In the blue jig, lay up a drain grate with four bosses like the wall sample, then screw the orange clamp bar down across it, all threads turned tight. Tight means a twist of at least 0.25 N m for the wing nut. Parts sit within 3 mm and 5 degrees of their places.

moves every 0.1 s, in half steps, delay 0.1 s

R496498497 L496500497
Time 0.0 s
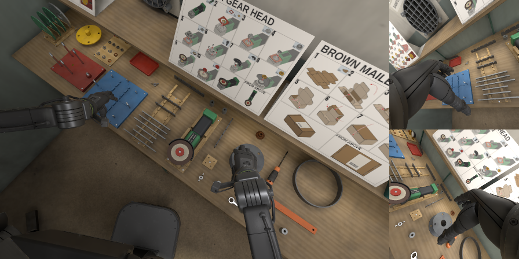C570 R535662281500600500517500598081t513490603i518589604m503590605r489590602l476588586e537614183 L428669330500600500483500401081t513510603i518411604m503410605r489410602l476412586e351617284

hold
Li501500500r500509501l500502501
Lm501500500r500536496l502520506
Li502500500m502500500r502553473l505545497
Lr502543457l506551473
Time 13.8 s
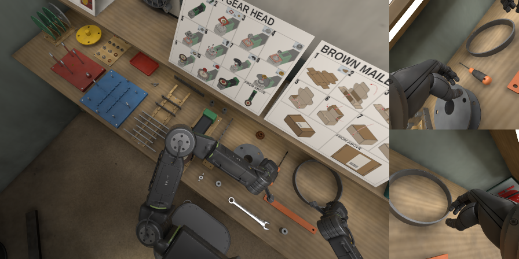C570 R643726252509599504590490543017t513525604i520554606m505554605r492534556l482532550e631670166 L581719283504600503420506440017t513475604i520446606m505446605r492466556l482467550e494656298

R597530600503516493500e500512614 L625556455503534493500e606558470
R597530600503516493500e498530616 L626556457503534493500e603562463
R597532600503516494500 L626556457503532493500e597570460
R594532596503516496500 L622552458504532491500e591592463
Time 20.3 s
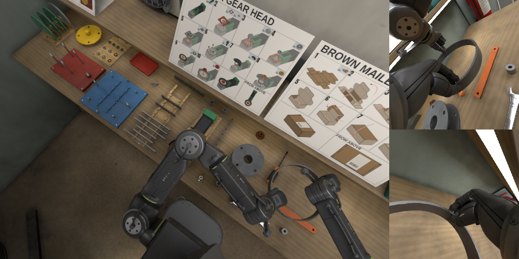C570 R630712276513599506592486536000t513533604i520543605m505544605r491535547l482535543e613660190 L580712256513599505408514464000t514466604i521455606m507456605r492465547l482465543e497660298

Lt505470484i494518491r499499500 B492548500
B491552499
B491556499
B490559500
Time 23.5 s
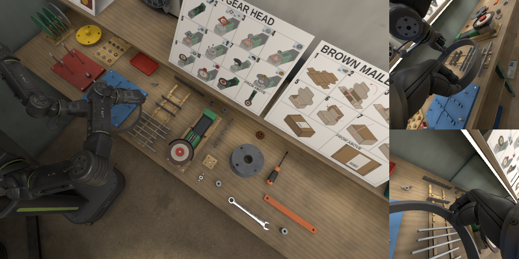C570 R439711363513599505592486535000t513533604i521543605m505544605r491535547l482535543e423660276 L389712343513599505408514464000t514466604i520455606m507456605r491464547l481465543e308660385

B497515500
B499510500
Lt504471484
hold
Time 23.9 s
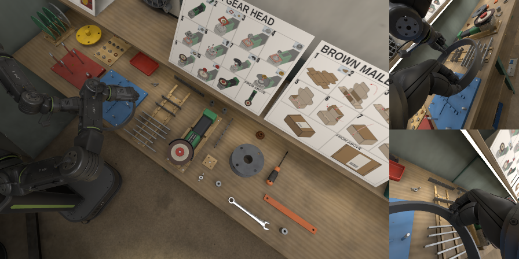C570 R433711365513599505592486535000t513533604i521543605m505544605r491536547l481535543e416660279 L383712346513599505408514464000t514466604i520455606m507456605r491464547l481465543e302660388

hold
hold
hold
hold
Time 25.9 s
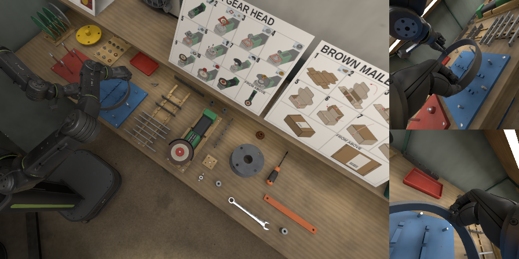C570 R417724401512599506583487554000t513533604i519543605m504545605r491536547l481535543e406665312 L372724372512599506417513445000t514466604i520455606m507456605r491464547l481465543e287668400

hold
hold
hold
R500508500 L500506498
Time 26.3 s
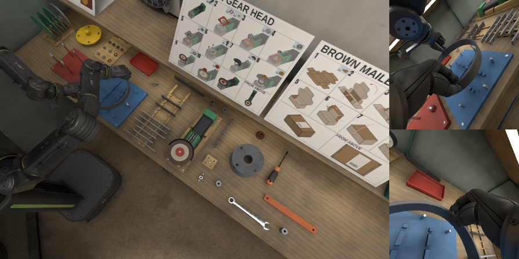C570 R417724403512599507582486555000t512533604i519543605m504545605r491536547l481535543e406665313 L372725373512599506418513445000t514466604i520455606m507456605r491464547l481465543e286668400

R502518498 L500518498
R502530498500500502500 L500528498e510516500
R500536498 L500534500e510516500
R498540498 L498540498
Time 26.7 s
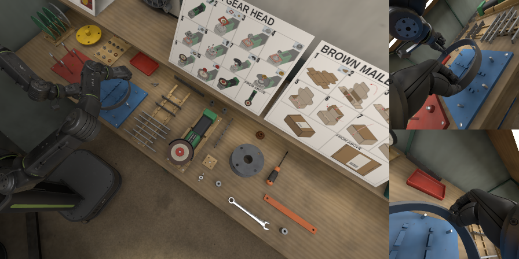C570 R417727403512599507582486555000t512533604i519543605m504545605r491536547l481535543e406667313 L372727373512599507418513445000t514466604i520455606m507456605r491464547l481465543e287670400

R498544500 L496546497
R496546497 L496548497
R496544497 L496546497
R498542498 L496542497
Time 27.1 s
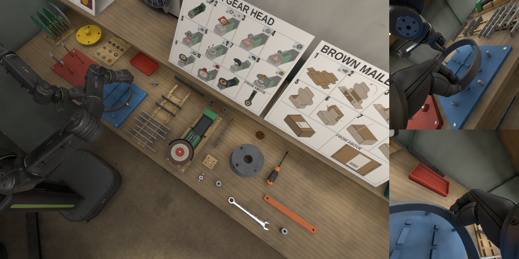C570 R417735403511599507582487555000t512533604i519543605m504545605r491536547l481535543e406671315 L373734373512599507418513445000t514466604i520455606m507456605r491464547l481465543e289674400

R496538497e495518513 L496538497
R496526497 L496524497
hold
hold
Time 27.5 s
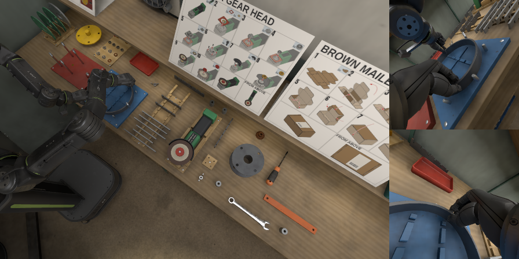C570 R417742403511599507582487555000t512533604i519543605m504545605r491536547l481535543e406674316 L373741373512599506418513445000t514466604i520455606m507456605r491464547l481465543e290678401

hold
R498496500
hold
R498498500t502516494i498492496m500492496 L498500500t501484493i498509496m498507496
Rt500501500i500500501m500499500 Lt500501500i500501500m500501500
Rt500499500i500501500m500501500 Li500499500m500499500
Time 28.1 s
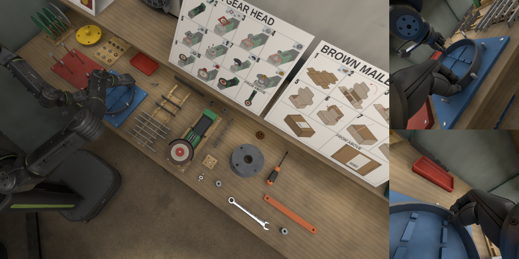C570 R417742403511599507582487555000t512532604i518544605m504545605r491536547l481535543e406674316 L372742373512599507418513445000t513467604i521455606m506455605r491464547l481465543e290679401

Rt501499500i500501500m500502500 Lt500501500i499499500m501498500
Rt501499499i500502499m500502499 Lt500501499i499498499m500498499
Rt500498499i501506500m500503499 Lt500502500i500497500m500498500
Rt500494500i501512500m500507500r500498502l501498502 Lt500508500i500491500m500493500r500502502l500502502
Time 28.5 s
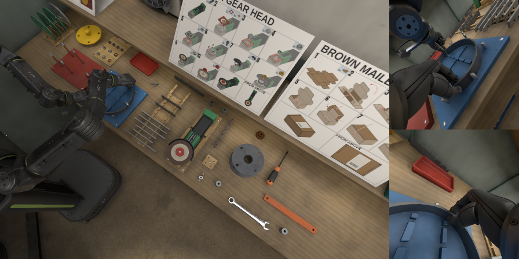C570 R417742403511599507582487555004t512530604i518544606m504547605r491536547l481535543e406674316 L372742373512599507418513445004t513470604i520453606m507453605r491464547l481465543e290679401

Rt501493500i501510497r500499503l500499502 Li500493500m499493500r501503503l500501502
Rt501496501i501509499m501504501r500498506l500498504 Lt499504500r500501505l501502504
Rt500499500i501503499m501502500l500500503 Lr500500504l501500503
Rr500500503l500500502 Lr500501503l500500502
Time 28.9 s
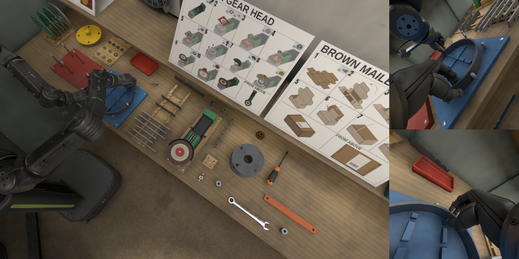C570 R417742403511599507582487555018t513524605i520555605m505553605r491534552l481533546e406674316 L372742373512599507418513445018t513476604i520446606m506446605r492466551l482467546e290679401

Rr500500502l501500501 Lr500500502l500500501
Ri500499500r500500502l500500501 L498496498r500500502l500500501
Rl500500501 Ll500500501
Rl500500501 Lr500500502l500500501
R498496498
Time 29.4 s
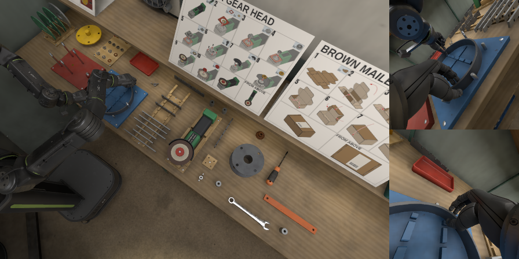C570 R417742403511599507582487555017t512524604i520554605m505554605r491534555l481534548e406674316 L372742373512599507418513445018t512476604i520445606m506446605r492467555l482466549e290679401

R498486498t500494500i500507500m500506500l501500501 L498488500l501500501
R499468494t500490500i500511500m500510500 L500472502e494476499
R505454476500498500500 L501456516500502500500t500505500i500495499m500495500
R514448450500494500500m500505500l500499501 L503448537500504500500t500510500i500490499m500490500l500501501
R524448419498492502500 L506444562500506500500i500491500
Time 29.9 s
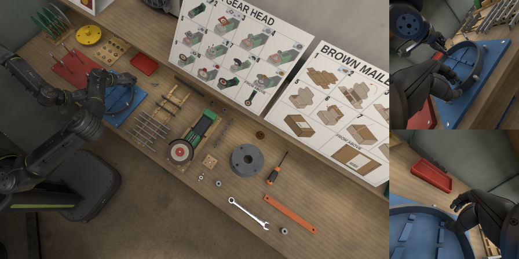C570 R417739402511599507582487555034t512516604i520563605m505563605r491534555l482534549e407672315 L373739373512599506418513445020t512477604i520444605m506445605r492467556l482466549e289676401

R531448394498490502500 L508442583500508502500
R536452379497488504500e547470371 L511444590500510502500
R536460368497486504500e544482356 L508450583500510500500
R537474363497484506500e542512347 L506462562
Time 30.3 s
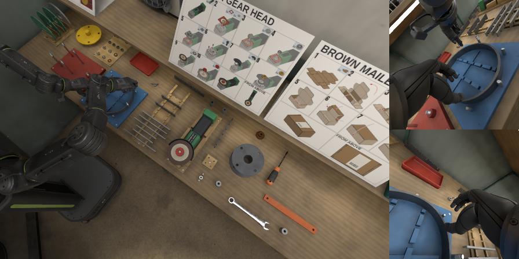C570 R422731388510599507579487559038t512515604i520565605m505564605r491534555l482533550e414667299 L374730385511599506415512448037t512485604i520436605m506436605r492467556l482467550e282672402

R538490359495484503500e536536344 L503478537
R540504359495484503500 L501490516
R542510359495486503500e513560339
R540512359495486503500
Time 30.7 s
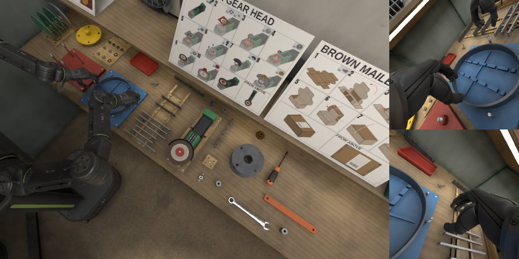C570 R428728366508599506574490566038t512515604i520565605m505564605r491534555l482533550e420670274 L375726393511599505414513451037t512486604i520436605m506436605r492467556l482467550e279670403

R540512359495486503500
R540512359495484503500
R540514359495484503500
R540514359495484503500
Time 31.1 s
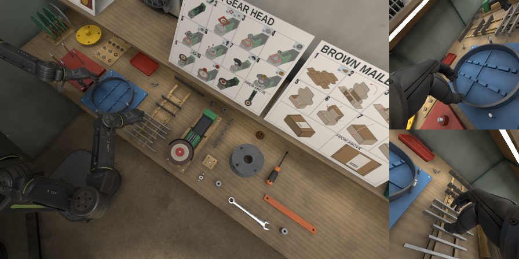C570 R435730344506600505569492572038t512515604i520565605m505564605r491534555l482533550e419681249 L375726393511599505414513451037t512486604i520436605m506436605r492467556l482467550e279671403

R540514359495486503500
R540512359495486503500
R540512359495486503500
R539512361495486503500
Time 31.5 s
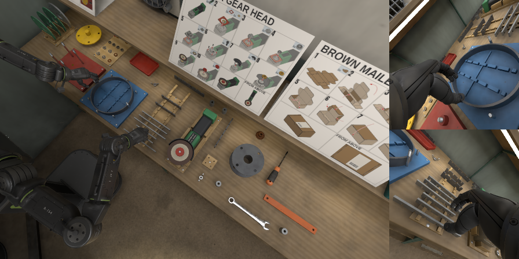C570 R442732322504600504563495578038t512515604i520565605m505564605r491534555l482533550e409694228 L375726393512599505414513451037t512486604i520436605m506436605r492467556l482467550e279671403

R539514361495484503500e427562433
R539512361497484504500e431556446
R539512363497484504500e439548458
R535510372497486504500e449536468
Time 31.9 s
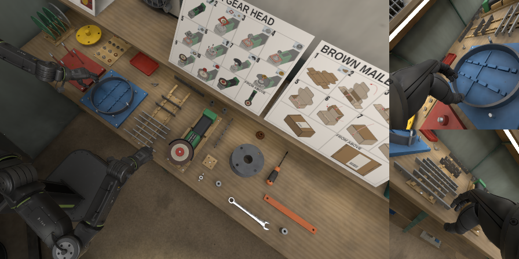C570 R449734300502600502556497583038t512515604i520565605m505564605r491534555l482533550e398704216 L375726393512599505414513451037t512486604i520436605m506436605r492467556l482467550e279671403

R530510390496488501500e464520477
R522506421e477504483
R511504453
R504500478498498500500
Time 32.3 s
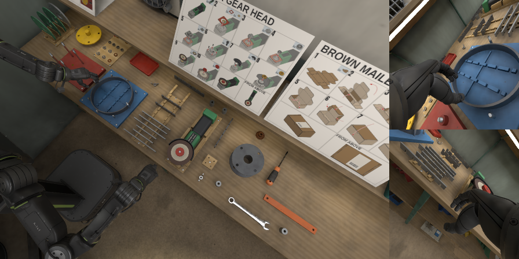C570 R454736281500600501550499586038t512515604i520565605m505564605r491534555l482533550e390709211 L375726393511599505414513451037t512486604i520436605m506436605r492467556l482467550e279671403

hold
hold
hold
hold
B500499500
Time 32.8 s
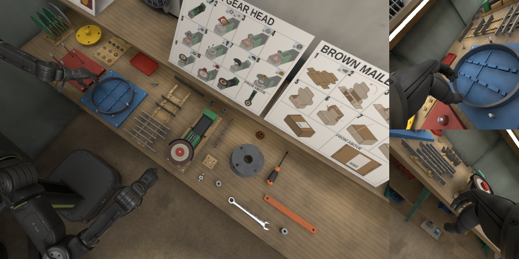C570 R455736279500600500550500587038t512515604i520565605m505564605r491534555l482533550e390708211 L375726393511599505414513451037t512486604i520436605m506436605r492467556l482467550e279670403

B501494500
B503488500
B505481500
B507475500
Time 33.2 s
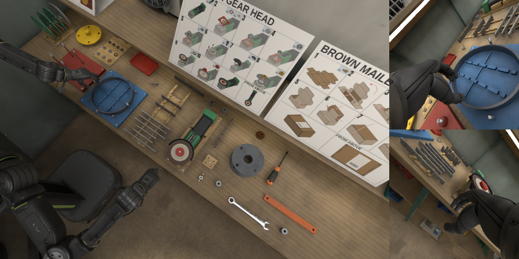C570 R457736278500600500550500587038t512515604i520565605m505564605r491534555l482533550e392708210 L377725392512599505414513451037t512486604i520436605m506436605r492467556l482467550e281670402

B508469501
B510464501
B511459501
B512454500
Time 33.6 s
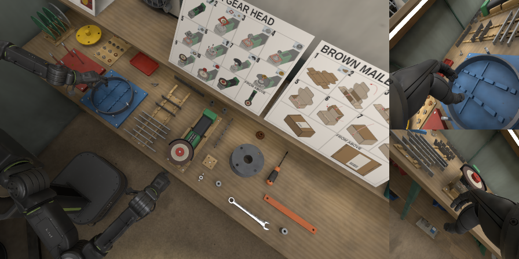C570 R469736274500600500549500587038t512515604i520565605m505564605r491534555l482533550e404708206 L389726388512599505414513451037t512486604i520436605m506436605r492467556l482467550e293671398

B513449500
B515445500
B516442501
B516439501
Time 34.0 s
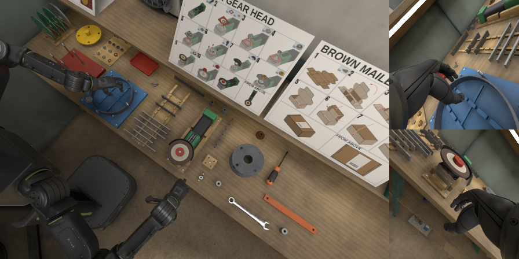C570 R490736266500600500549500587038t512515604i520565605m505564605r491534555l482533550e425708198 L410725380512599505414513451037t512486604i520436605m506436605r492467556l482467550e314670390

B517436501
B518434501
B518432501
B518432500
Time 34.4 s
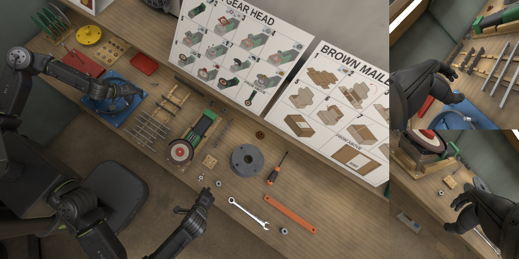C570 R517736258500600500549500587038t512515604i520565605m505564605r491534555l482533550e452708189 L436725371511599506414513450037t512486604i520436605m506436605r492467556l482467550e340670381

B518432500
B518433501
B517434501
B517435501
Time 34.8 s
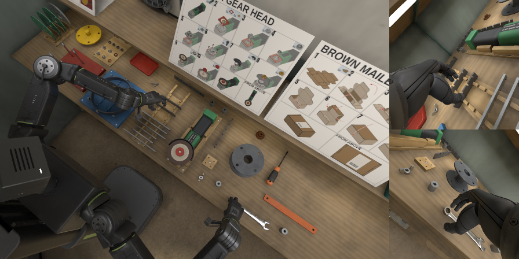C570 R545736248500600500549500587038t512515604i520565605m505564605r491534555l482533550e480708179 L464726361511599506414513450037t512486604i520436605m506436605r492467556l482467550e368670371

L496498499 B516437501
B516441501
B515445500
B514448500
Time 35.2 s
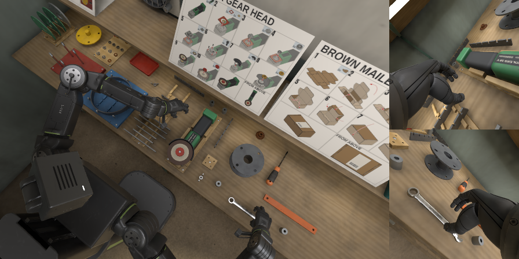C570 R571737239500600500549500587038t512515604i520565605m505564605r491534555l482533550e506708170 L490726352511599506414513450037t512486604i520436605m506436605r492467556l482467550e393670362

B512452501
B511457501
B510463500
B509468500
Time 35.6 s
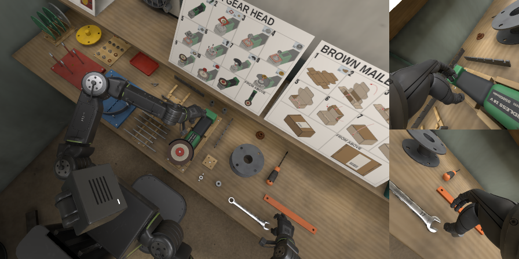C570 R591737232500600500549500587038t512515604i520565605m505564605r491534555l482533550e527708163 L510726345511599506414513450037t512486604i520436605m506436605r492467556l482467550e413670354

B507474500
B505480500
B503487500
B502493500
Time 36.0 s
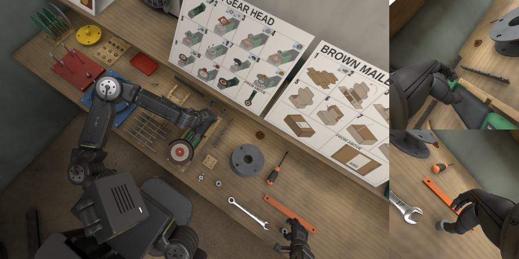C570 R603737228500600500549500587038t512515604i520565605m505564605r491534555l482533550e538708159 L522726341511599506414513450037t512486604i520436605m506436605r492467556l482467550e425670351

hold
hold
hold
hold
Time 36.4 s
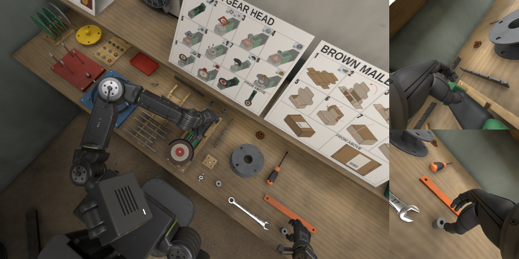C570 R604736228500600500549500587038t512515604i520565605m505564605r491534555l482533550e540708159 L523725341511599506414513450037t512486604i520436605m506436605r492467556l482467550e426670350

hold
R492500490 L501496529503504496500
R487500483e486496489 L502492562505508493500
R485498483 L504490596510512482500
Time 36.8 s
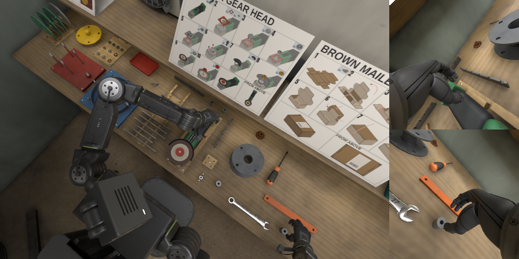C570 R604736227500600500549500587038t512515604i520565605m505564605r491534555l482533550e540708159 L523725341512599506414513450037t512486604i520436605m506436605r492467556l482467550e426671350

R490498490 L506492617514514472500
L507500632514516472500
L507514634512516480500e480528508
L509540620505514497500e512518500
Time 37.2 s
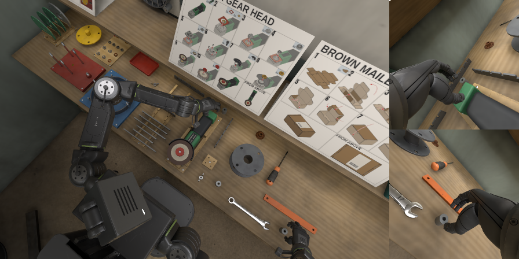C570 R603737225500600500549500587038t512515604i520565605m505564605r491534555l482533550e538708157 L525724358523597510413525458038t512486604i520436605m506436605r492467556l482467550e420675352

L509564600497512514500
L509570579491508527500
L509564559490506531500
L505542536491504525500
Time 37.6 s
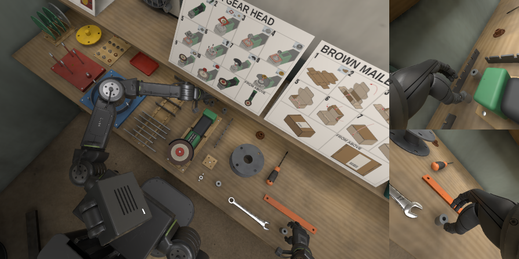C570 R603737225500600500549500587038t512515604i520565605m505564605r491534555l482533550e538708157 L527733375520598508409522464038t512486604i520436605m506436605r492467556l482467550e424678352

hold
L499506504
hold
hold
